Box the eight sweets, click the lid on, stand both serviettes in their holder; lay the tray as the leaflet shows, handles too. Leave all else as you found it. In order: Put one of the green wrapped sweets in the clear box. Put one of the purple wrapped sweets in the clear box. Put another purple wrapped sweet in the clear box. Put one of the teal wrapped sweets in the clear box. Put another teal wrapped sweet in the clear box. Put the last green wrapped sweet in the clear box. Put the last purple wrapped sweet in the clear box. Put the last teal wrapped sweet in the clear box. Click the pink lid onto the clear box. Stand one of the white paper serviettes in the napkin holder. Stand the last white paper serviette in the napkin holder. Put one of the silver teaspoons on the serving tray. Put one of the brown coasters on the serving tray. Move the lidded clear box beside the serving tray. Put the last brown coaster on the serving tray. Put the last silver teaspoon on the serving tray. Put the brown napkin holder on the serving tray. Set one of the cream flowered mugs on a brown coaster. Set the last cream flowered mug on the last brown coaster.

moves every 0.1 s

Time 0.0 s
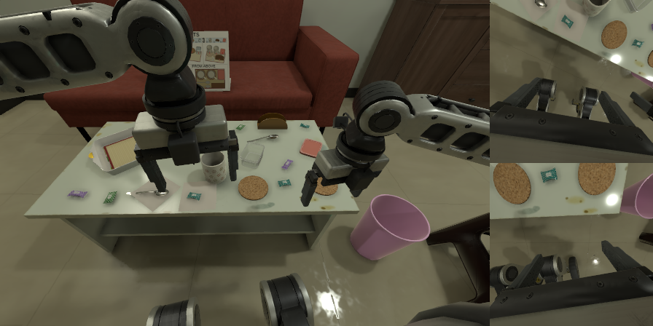C544 R545591314500600500598500520110e612546289 L477568306500600500598500520110e407521289 E488545

R500500500500500500488 L500500500500500500494
R509500500501497500500 L490503498501501500500
R524500501503493501477 L476507496501504500484
R540500502504489502500 L459511493502506500500
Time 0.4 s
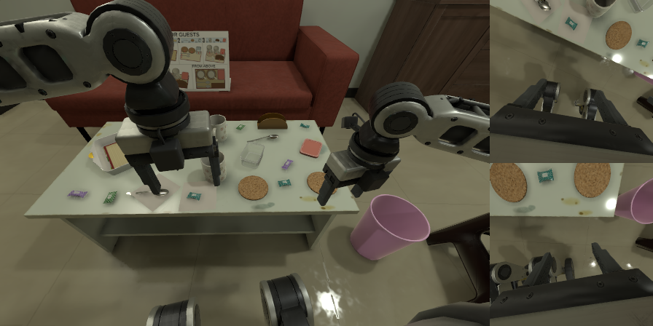C544 R549591314499600502597500525075e616543284 L472569305500600501598500517092e403522287 E488545

R554501503506485502477 L446515491503508500489
R561501503507482502500 L438517490504509501500
R562500503507481503488 L437518490504509501488
R555499503506484503500 L437518490504509500500e457511437
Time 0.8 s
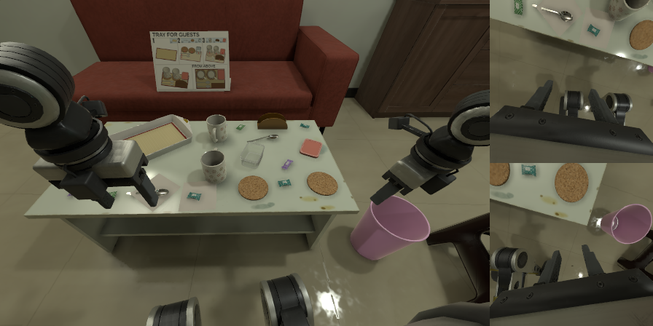C544 R578592315492599512586501551040e625526256 L443578300500600507600500503069e381529267 E488545

R544499502504487502500e500481464 L437518489503509500489
R528500501503491501500 L437517489503509501500
L437518490504509501489
R502500500 L436517490504509500500
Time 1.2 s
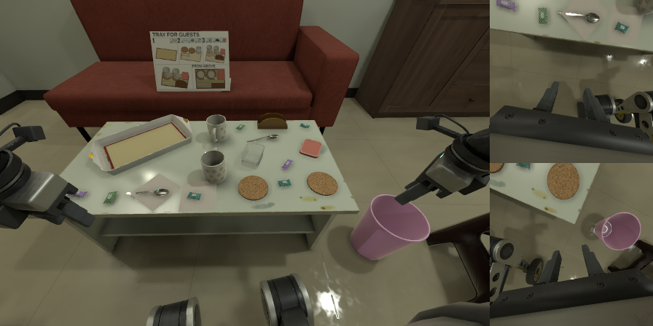C544 R588592316489598514580500560040e625520245 L415585296502599513599500489047e369533236 E488545

L436517490503509500493
L444515491503508500500
L456512492503507500500
L473507495502505500500
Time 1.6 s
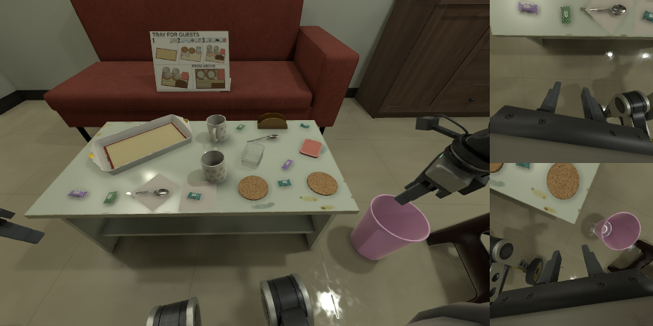C544 R588592316490598514580500560040e625520246 L394591292504599516598499479040e369534215 E488545

L489503498
L498501500500500501500
hold
hold
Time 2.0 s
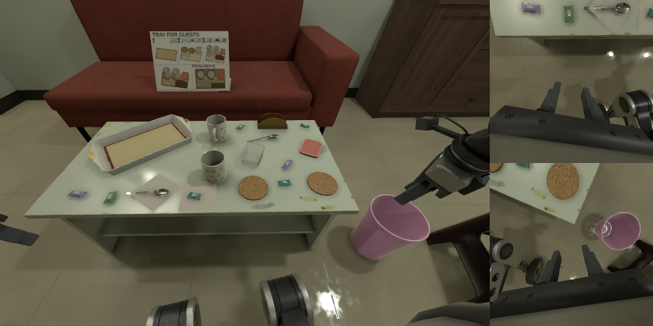C544 R588592316490598514580500560040e625520246 L391592292504598517597500477040e369533213 E488545

L501503511499498500500
L501510528497495500500
L501517545495492501500e498506558
L501522558494489501503
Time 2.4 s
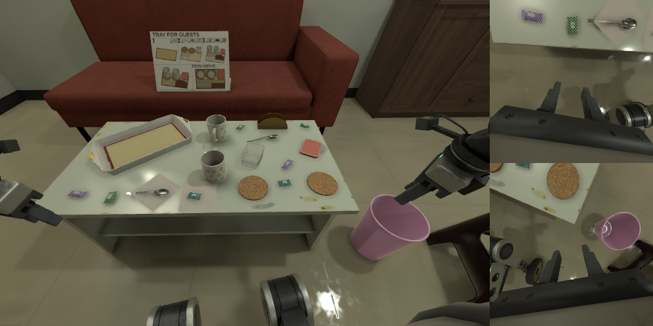C544 R588592316490598514580500560040e625520246 L392597306502599511599500486042e368535227 E488545

L501523566494488501500
L502525567493488501500
L503522561494489501500
L503518550495491501500
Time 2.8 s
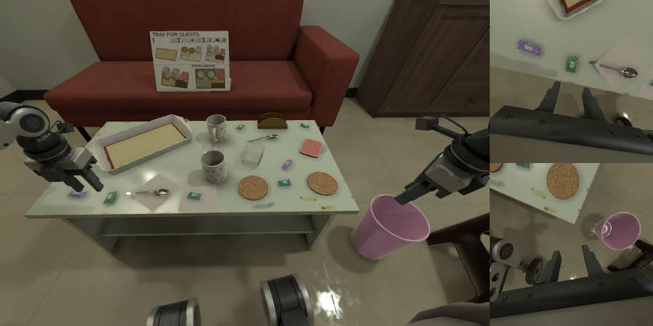C544 R588592316490598514580500560040e625520246 L393607334500600501600500503043e377541260 E488545

L501512531497494501500e522503533
L500505513
hold
hold
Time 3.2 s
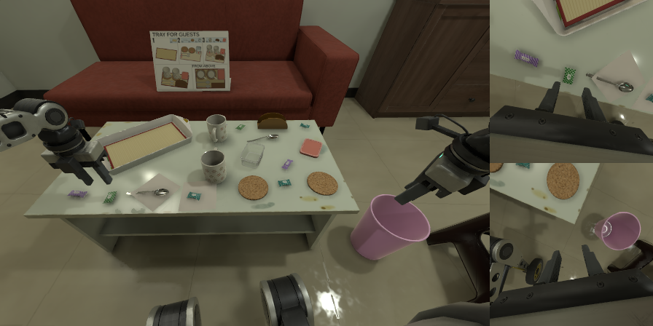C544 R587592316490598514580500560040e625520246 L393609339499600499600501507043e383541269 E488545

L499502500501501500500
L498517500501507499500
L496533499500512499500
L497539499500512500500
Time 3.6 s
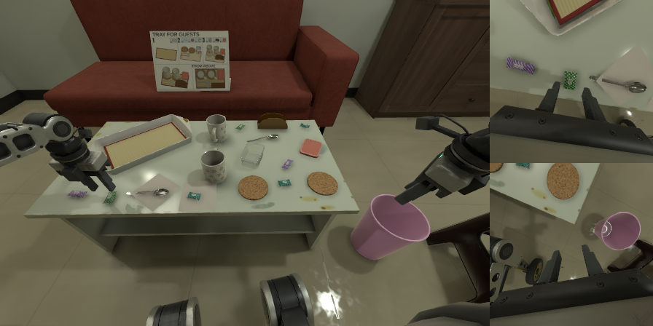C544 R588592316490598514580500560040e625520246 L392619339500600500600500495043e384545269 E488545

L498534500501508500500
L499523500501504500500
L499512500500501500479
L500505500500500500500
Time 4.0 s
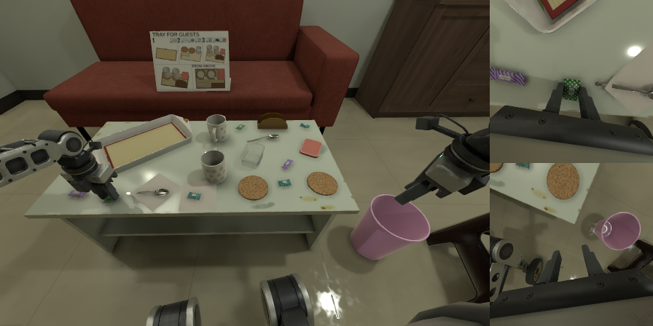C544 R588592316490598514580500560040e625520246 L391628339500600500599500489026e386550270 E488545

hold
hold
L501499500500501500500
L505485501500503500494
L512469503500507500500
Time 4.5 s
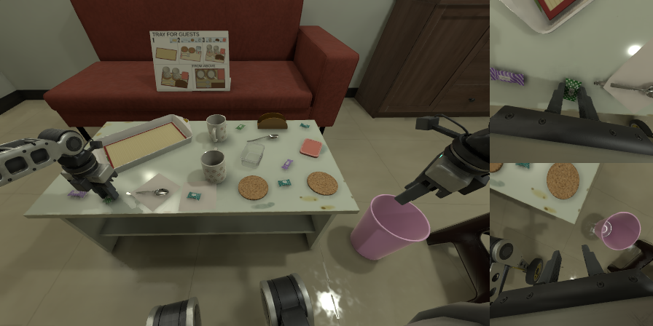C544 R588592316490598514580500560040e625520245 L392625339500600500599500487026e386549270 E488545

L531462506500519500500e501483507
L550465510500531500500e509484515
L561471512500538500500e517486523
L565476513499540500500
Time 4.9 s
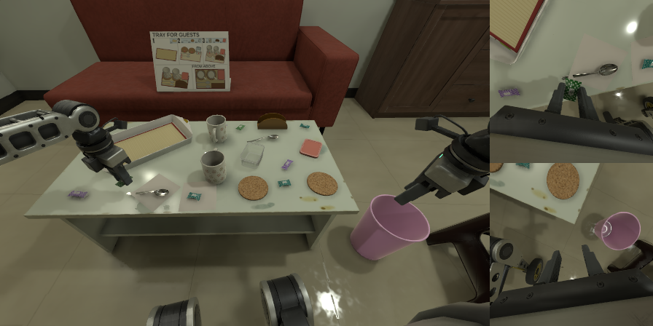C544 R588592316490598514580500560040e625520246 L412610343500600500585500448026e389542275 E488545

L566479514500540500500
L566480514500541500500
L566480513500541500500
L564480513500539500500e541491525
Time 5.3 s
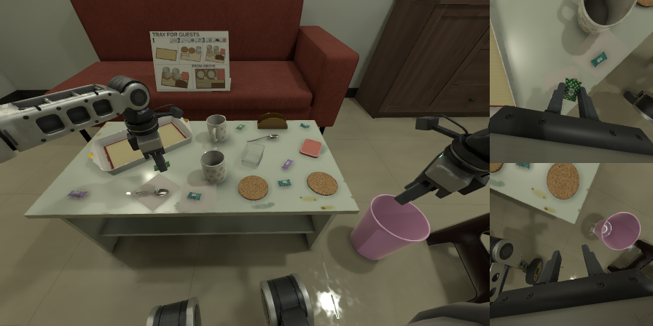C544 R587592316490598514580500560040e625520246 L441601349500600499538500408026e404540288 E488545

L553483511501533499500e537490521
L540488509501526499500
L522494505500514500500
L507498501500504500500
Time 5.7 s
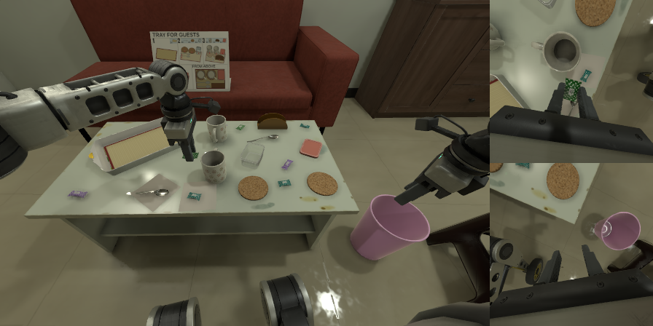C544 R587592316490598514580500560040e625520246 L459596353500600499501499400026e417537294 E488545

L500500500
hold
B501500499
B505500490
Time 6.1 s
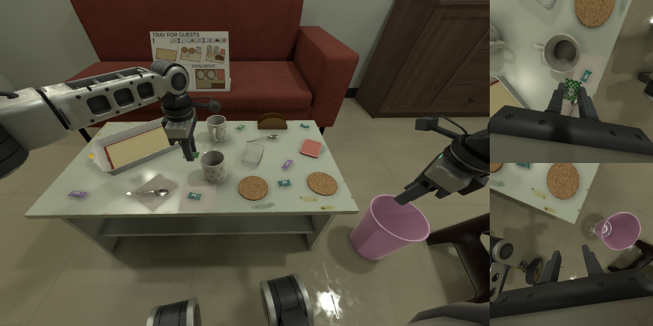C544 R588592316490598514580500560040e625520246 L459596353501600500500500400026e417537294 E488545

B513500475
L501500500 B521499459
R501500500 B528498446
R501500499 L501500501 B532498438
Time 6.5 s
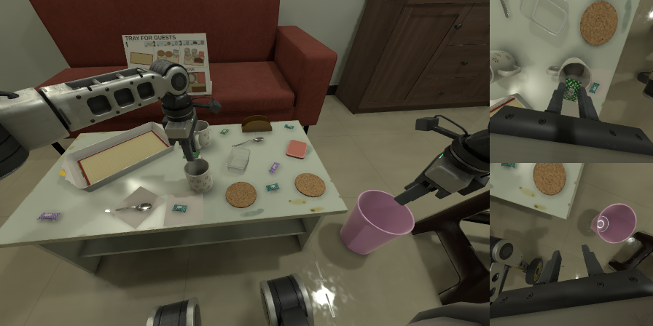C544 R588592316490598514580500560040e625520246 L459596353501600500500500400026e417537294 E488545

B533499436
L500500500500501500500 B531499441
B526499451
B518499465
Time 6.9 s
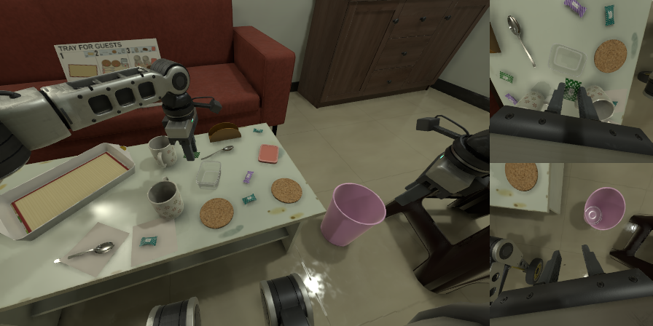C544 R588592316490598514580500560040e625520244 L459596353500600499500499400026e418537297 E488545

B509499481
R499500501
L499500499500499500500
hold
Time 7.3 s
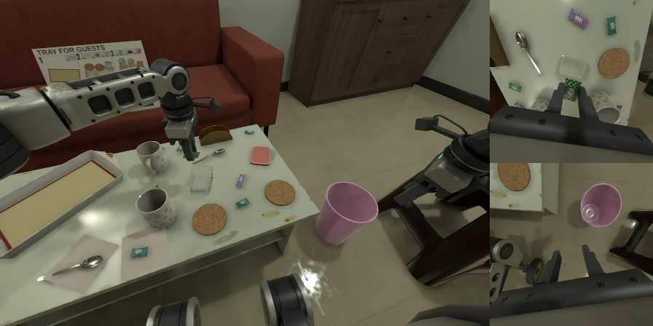C544 R587592316490598514580500560040e625520246 L459596353500600500500500400026e417537294 E488545

hold
L500500500
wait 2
E503500
E521501
E551504
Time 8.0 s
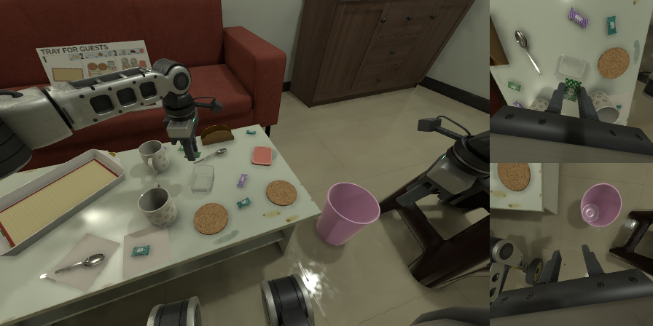C544 R589592314490598514581500558040e625520243 L462596354500600499498499400026e418537296 E490545

E585506
E609508
E616508
E603507
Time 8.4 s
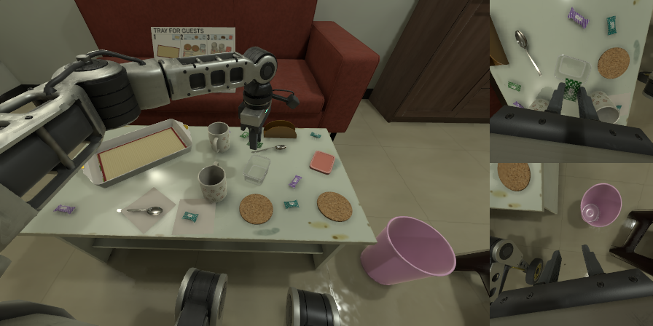C546 R614592270497598517598500520040e618520191 L513595358500600499458499409026e450536323 E513547

E574505
hold
hold
hold
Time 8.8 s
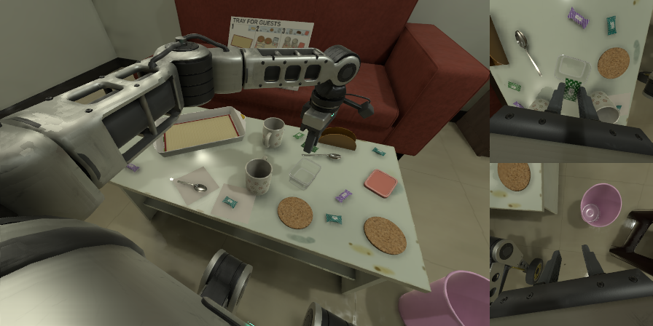C547 R619591240501598517600500495040e604519162 L544595350500600499437499423026e474536332 E528548

hold
hold
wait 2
L503516500500501500500
L506532500500502500500
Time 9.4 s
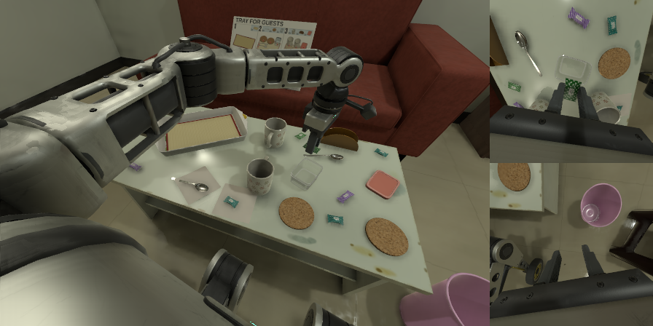C547 R620591240501598518600500495040e603519162 L545597350500600499436499423026e475538332 E528548

L507540499500502500500
L506541499501503500500
L504544500
L502542500
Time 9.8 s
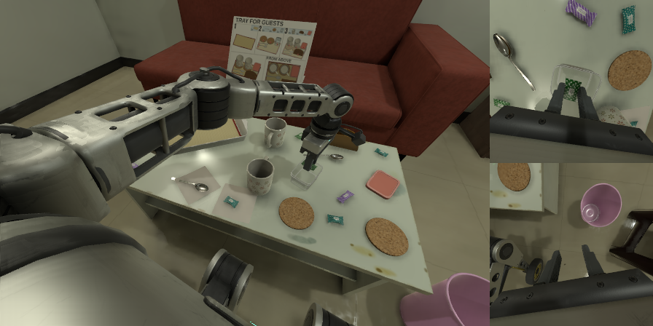C547 R619591240501598517600500495040e603519162 L548616350499600499433499426026e480547329 E528548

L500533500
L500522500501500500510
L500510500501500500506
hold
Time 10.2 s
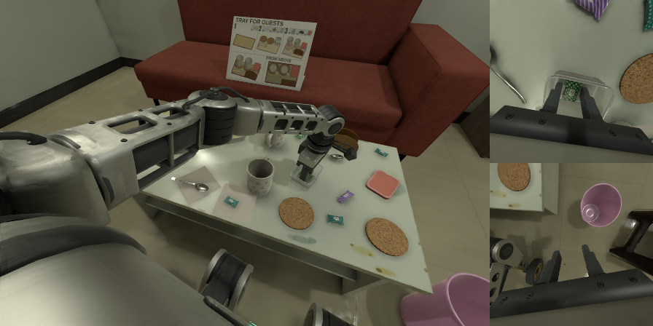C547 R619591239501598517600500495040e603519162 L548626350499600500433500426032e482553326 E528548

L500500500
R499500502500498500500 L500497500e500495502
R493503514499490500500 L500483500e497488505
R485506528498481500500 L499465501e492480509
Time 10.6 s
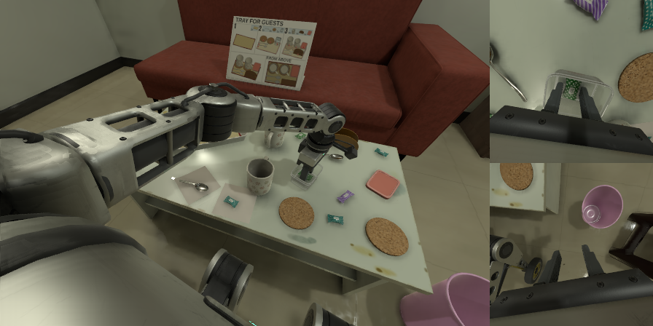C547 R618592242500599517600500501040e605521164 L548623350500600501433500426032e481551327 E528548

R478509542498471500500 L491451501
R473510553498463499497 L479444502499499500500
R470511557497461498500 L461454503499498500500
R470511558497460498500 L444472504500497500500
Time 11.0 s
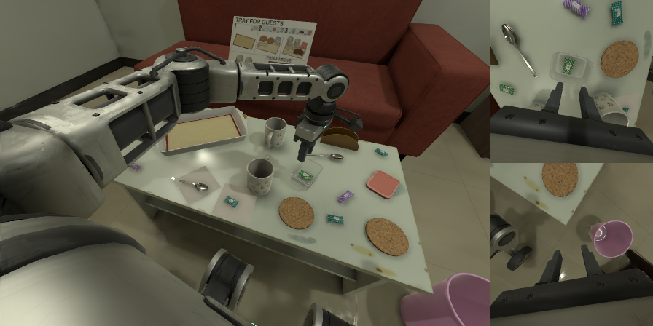C547 R607596263494599511586500550037e618538186 L538602351500600500434500425032e468540334 E528548

R470511558498460498500e510536574 L434488505499496500500e433490510
R471511558498460498500 L431497505499496500500
R471511558499460497500 L430501505499497501500
R470511558500460497500 L430502506499497501500
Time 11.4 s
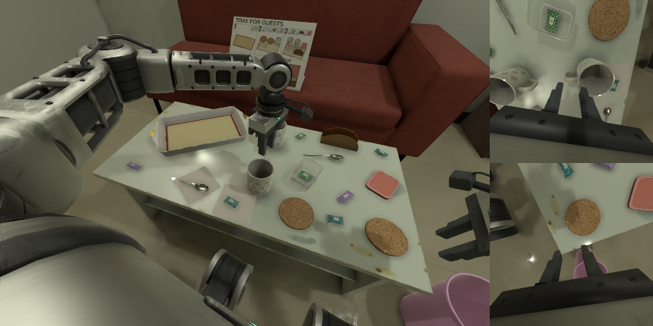C547 R594601289493600503541501591037e619552218 L509599353500600500438500421032e439537336 E528548

R471511558500460497500 L430502506500496500500
R472512558500460497497 L430503505500496500500e442497479
R472512559501460496500 L431503505499497501500e446493475
R472511557502461497500 L431502506499497501503
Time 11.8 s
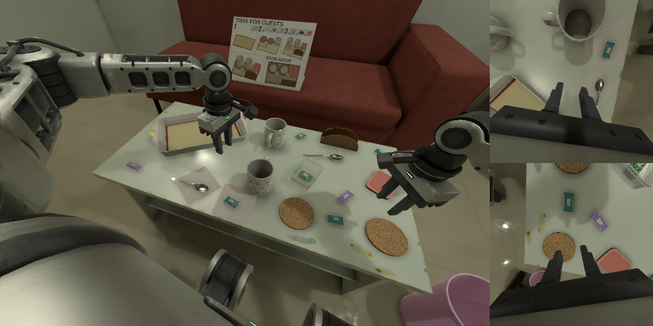C547 R582606315497600499481501598034e608555248 L478600355500600500443500418032e412535327 E528548

R477509548502467498500 L432501506500496500500
R484506536502476498500 L432501505500496500500
R491504520502487499500 L431502505500497501500
Re497496504 L431502506500497501500
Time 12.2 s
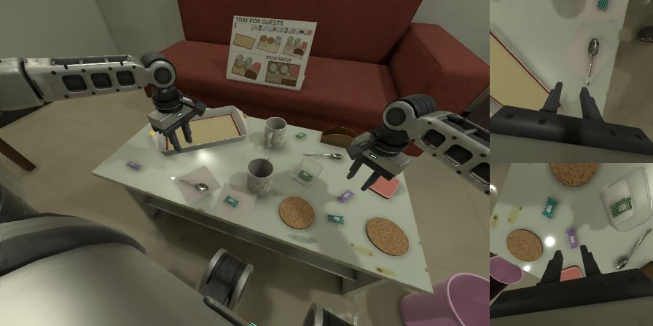C547 R574608330500600499446501584034e596554262 L448600358500600500447500415035e393534311 E528548

L432501506500496500500
L432502506500496500500
R500501500500500500500 L432505506500496501500
L436510505500497501500
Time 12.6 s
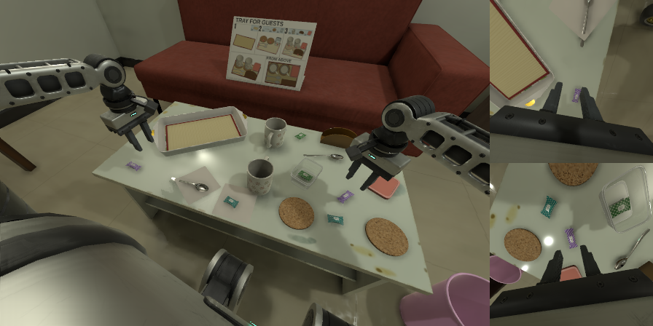C547 R574609331500600500446500584034e597553262 L417602360500600500452500412035e384533298 E528548

L450517504500498501500
L468521503500498500500
L485515501
hold
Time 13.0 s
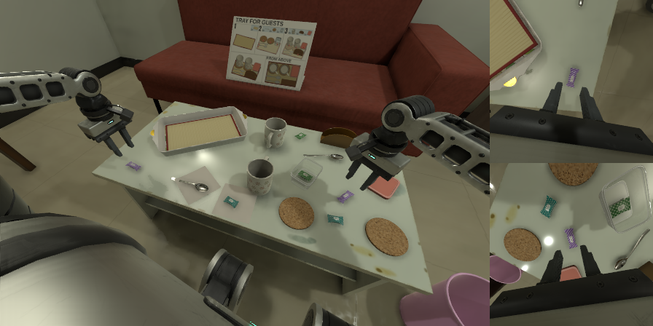C547 R574609331500600500446500584034e597553262 L402609361501600500455500411035e383532295 E528548

hold
hold
hold
R499518499500499500500
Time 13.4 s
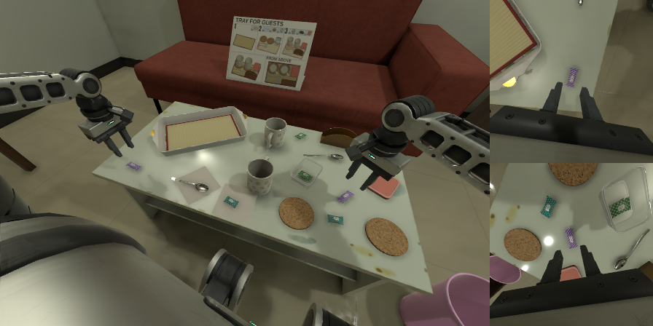C547 R574610331500600500446500584034e597553262 L402609361500600500455500411035e383532295 E528548

R498535499500498500500
R499540499500498500500
R499533500
R500523499
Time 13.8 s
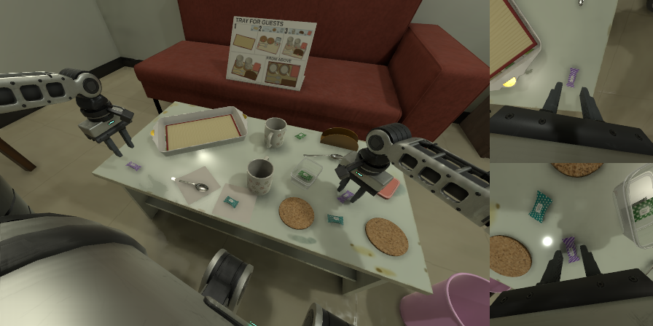C547 R573626330500600500444500583034e594560262 L402609361500600500455500411035e383532295 E528548

R500513500500500500479
hold
R500501500
hold
R500498500
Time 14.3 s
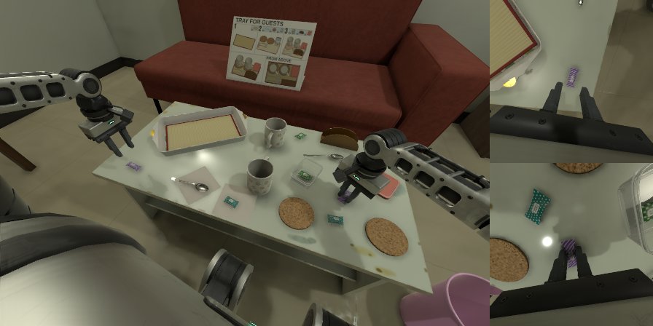C547 R573628330500600500444500583017e593562262 L402609361500600500455500411035e383532295 E528548

R499485501500502500494
R495472503500507501500
R482467508499522503500
R469469514498538505500
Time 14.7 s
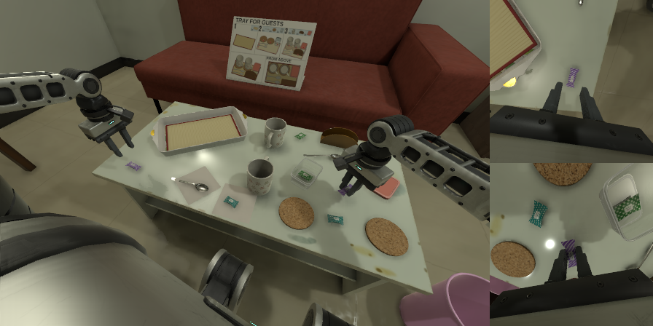C547 R570618332498600500458499591017e593558263 L402609361500600500455500411035e383532295 E528548

R463478518498545506500e479494519
R462489519499548506500e478498516
R462493520501549506500e480502512
R464495520502547506500
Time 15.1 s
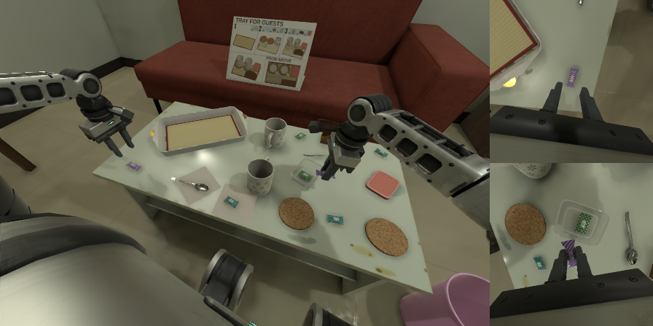C547 R553611340489599503528500596017e583557270 L402609361500600500455500411035e383532295 E528548

R470496517502539505500
R478497512502529504500
R488498506502516502500
R496499502
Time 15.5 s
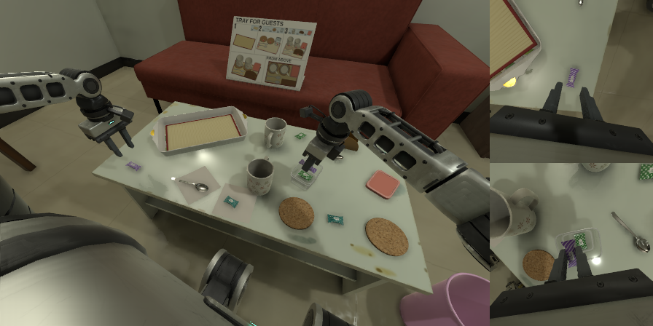C547 R543610346487598512567500575017e578559273 L402609361500600500455500411035e383532295 E528548

hold
hold
R501511500 L498518500
R502522500500499500500 L496535499501500501500
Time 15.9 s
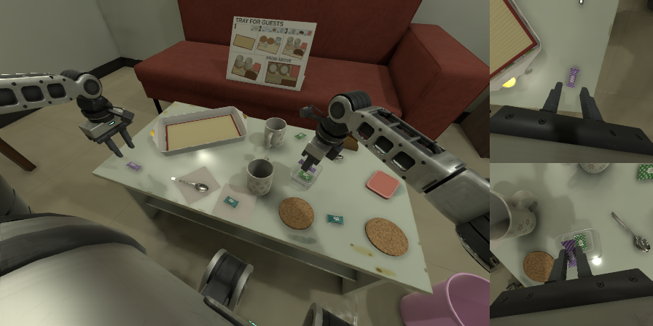C547 R543611346487598512567500574017e578560273 L401612361500600500455500411035e383533296 E528548

R502529499 L497540499
R502528499 L498534500
R501521500 L499524500
R500512500500500500510 L500512500500500500479
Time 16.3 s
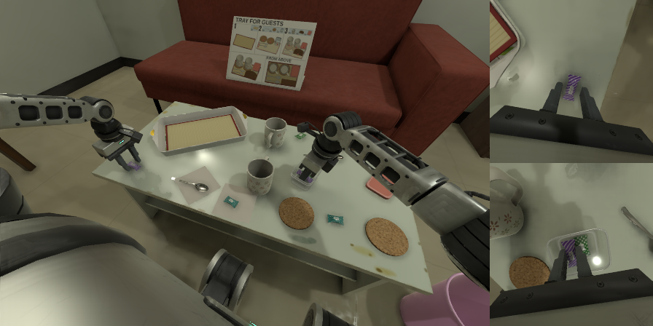C547 R544622346487598512566500575017e575564271 L400627361499600500455500411035e386535300 E528548

R500506500500500500506 L500504500
hold
hold
R500497500 L500498500
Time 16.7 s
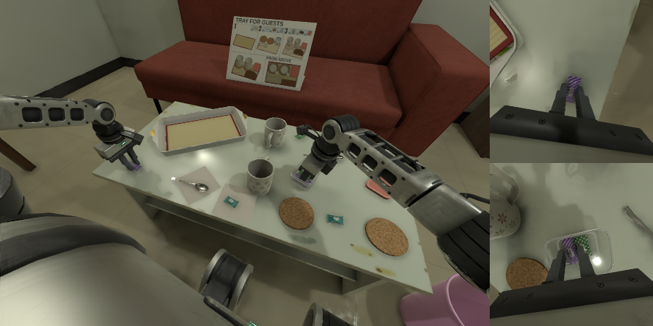C547 R544624346487598512566500575023e575565271 L400628361499600500455500411017e386535301 E528548

R502484498 L501484500500500500494
R505468494499499500503 L504466500
R513459480498494499500 L515452499
R521459465498488497505e539486484 L528447498500501500500
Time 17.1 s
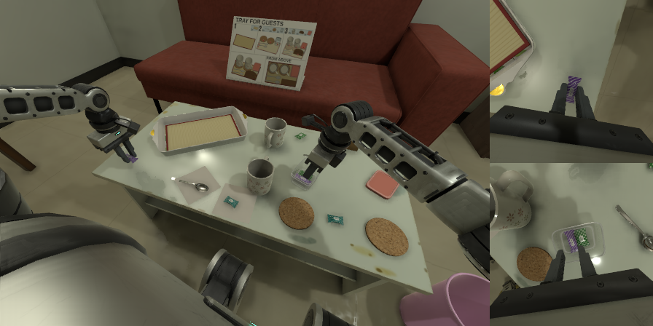C547 R546614343487599511565501576026e582561269 L402618361499600501455500411017e383533296 E528548

R528468453497484495500 L545457496499503500500
R530479444496480494504 L558474494499503500500
R532487440496478494500 L566488494500503500500
R532491441496478494503 L569495494500504499500
